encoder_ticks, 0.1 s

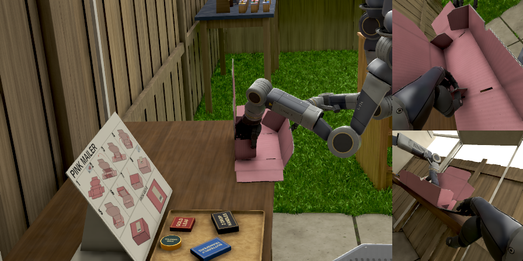R joints 31 -4 19 78 93 -93 -102, 401 -246 786, 60 57 -56, 44 34 83, 75, tips 15 2 124, 21 91 125, 4 92 125, -12 91 121, -28 93 108. L joints 14 34 -32 83 35 -90 -53, 516 90 813, 8 21 -97, -29 94 18, 0, tips 17 -38 106, 19 -52 106, 7 -45 58, -10 -43 56, -22 -42 51. Torso joints 544. Base. Camera 391 1927 1595, 16 -92 -36, -99 -14 -7
2404,2007,2268,2941,3110,989,885,75,15,2,124,21,91,125,4,92,125,-12,91,121,-28,93,108,2206,2439,1689,2990,2452,1030,1449,0,17,-38,106,19,-52,106,7,-45,58,-10,-43,56,-22,-42,51,544,0,0,2048

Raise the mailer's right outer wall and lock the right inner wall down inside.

2382,2004,2243,3015,3094,1033,980,75,15,2,124,21,92,125,4,92,125,-13,93,121,-28,94,108,2207,2438,1691,2964,2458,1033,1443,0,21,-59,92,23,-36,94,7,-45,63,-11,-43,55,-22,-42,51,543,0,0,2048
